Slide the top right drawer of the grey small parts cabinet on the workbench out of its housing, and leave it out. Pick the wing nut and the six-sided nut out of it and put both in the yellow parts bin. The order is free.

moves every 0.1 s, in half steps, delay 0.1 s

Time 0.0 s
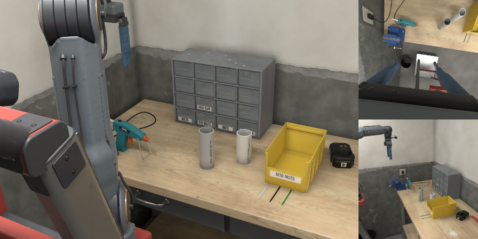C526 R442600563500600500588500452128e448541459

hold
R506502504
R518508511502500499495
R536516526505500496500
R554524537507500496495
R573532549509500495500
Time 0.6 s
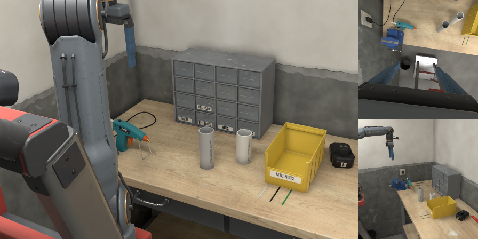C526 R448602567501600503588500452118e449541460

R589538557513500494495
R592542562514500491500
R594542561514500491495
R595540563514500491500
R595540563514500491495
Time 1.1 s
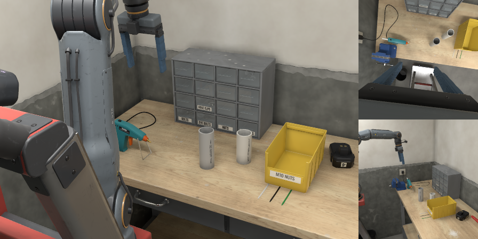C526 R475614585508599515588500452108e453543471

R595542563514500491500
R595540563514500491495
R595540563514502491500
R595540563514502491495
R595540563515500493500
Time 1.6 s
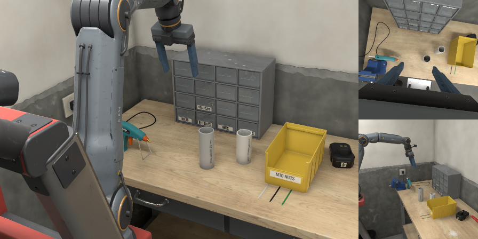C526 R501626603514596526587500451093e460547485

R593540564515500493495
R593540564514500491500
R593540564514500491495
R595540563514500491500
R593538564516500491496
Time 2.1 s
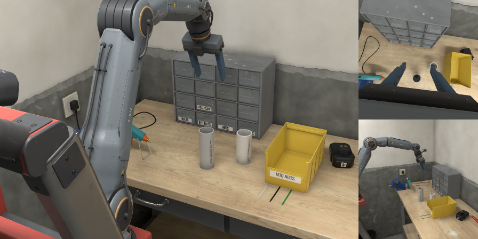C526 R527637620520591536588500452083e471556499

R591538564516500491500
R590536561514500491497
R577532552511500494500
R558524540509502495500
R539516527507500496500
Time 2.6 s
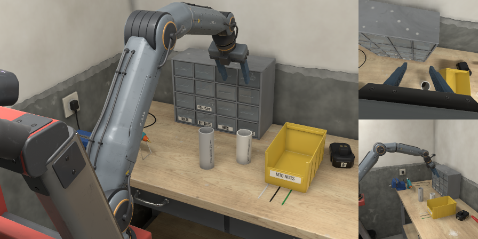C526 R549646635525586545587500451076e482567511

R522508516505500496500
R513502508
hold
R500500500502500499500
hold
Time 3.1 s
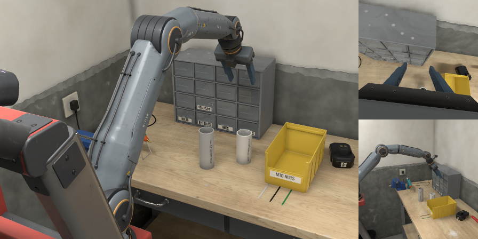C526 R552647637526584547587500451076e484569513

hold
hold
hold
R507506515
R514514529
R518522536
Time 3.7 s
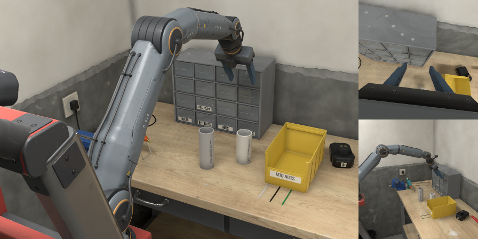C526 R553649640526584547587500451076e485572515

R518518534
R515514531
R512510523
R511506520
R509504516
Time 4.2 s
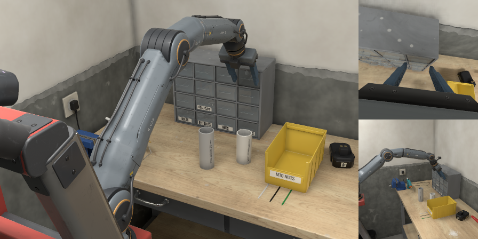C526 R557652648526584547587500451076e489581522

R505502509
hold
hold
R500500500500500500469
hold
hold
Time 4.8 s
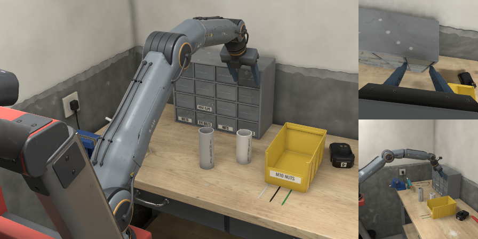C526 R558653649526584548587500451076e489582523

hold
hold
hold
R499500498
R490500482
R479500463
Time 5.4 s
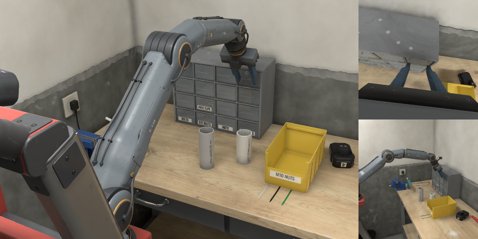C526 R557653648527584548587500451056e489580522

R470498447
R465498438
R463498432
R463498434
R468498441
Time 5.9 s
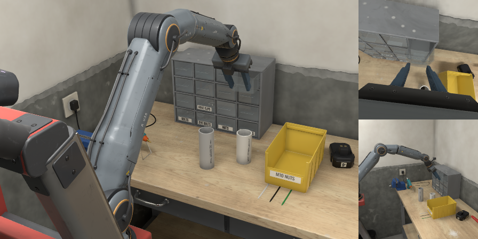C526 R548653631527583548587500451056e481564508

R473498452
R480498465
R485498473498500501514
R491498486
R496498495
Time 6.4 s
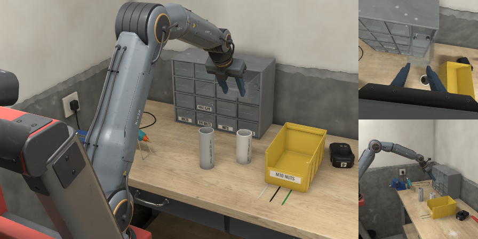C526 R543653622526584548587500451056e477558501

hold
hold
hold
hold
hold
R500480500499500503500
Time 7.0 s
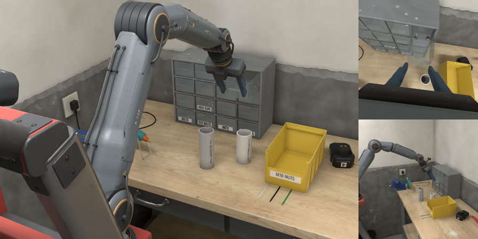C526 R543653622526584547587500451070e477558501

R499456498495500504460
R503438501489500506460
R506434513487500506460
R520456535487500506500
R532482559489500506460
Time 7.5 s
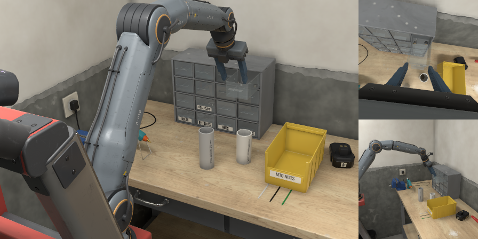C526 R545638625522589540587500451047e480562505

R540502569491500505479
R537504566493500504500
R530506553495500504500
R521506537497500503500
R510500518498500501500
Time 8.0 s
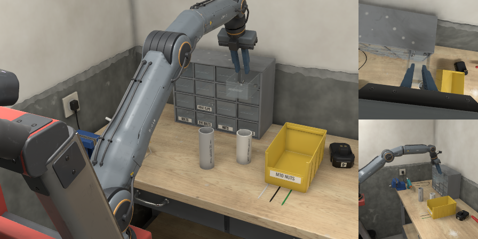C526 R553639640518593533587500451026e489582523

hold
hold
hold
hold
R500500500
hold
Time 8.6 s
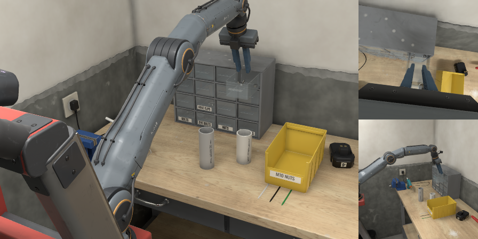C526 R553639641518593533587500451026e491587526

hold
R500502506511498501497
R498506513522498501500
R499506515528498501500
R499510522532498502500
R501514521530498503491
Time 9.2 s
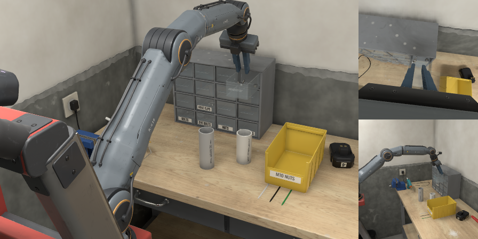C526 R553640644517586547588509454023e489579520

R503520522522500501500
R506530525511500501500
R508538529504500501500
R508542531
R506538530
